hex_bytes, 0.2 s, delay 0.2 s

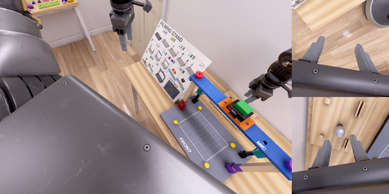R 508 529 308, -1 100 0, -51 0 -86, 41. L -78 322 461, 0 100 0, -23 0 -97, 64. Base. Camera 635, 0 86 51, 100 0 0

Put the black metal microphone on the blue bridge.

800800800800800800A128008008008008008006AB800800800
